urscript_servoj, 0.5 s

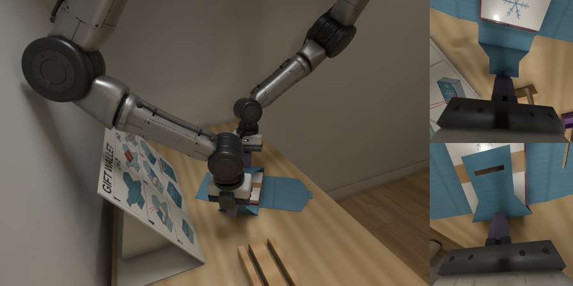R joints 32 -2 -109 64 46 -54 -61, 212 94 42, -15 10 -98, 54 84 0, 0. L joints 8 46 -109 103 -16 -55 -101, 13 223 64, 12 -8 -99, -55 -84 0, 0. Torso joints 741. Base. Camera -428 372 516, 84 -23 -49, -31 -95 -9
servoj([0.5587, -0.0332, -1.9029, 1.1202, 0.8104, -0.9496, -1.0562]) # right
rq_move(255) # right
servoj([0.1473, 0.7967, -1.9092, 1.7997, -0.2791, -0.9655, -1.7611]) # left
rq_move(255) # left
set_torso([0.741])
set_base([0.000, 0.000, 0.0000])

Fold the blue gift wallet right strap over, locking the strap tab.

servoj([0.5506, -0.0402, -1.9058, 1.0966, 0.8064, -0.9376, -1.0604]) # right
rq_move(254) # right
servoj([0.1279, 0.7231, -1.8646, 1.6393, -0.4041, -0.8560, -1.6740]) # left
set_base([0.000, 0.000, 0.0001])
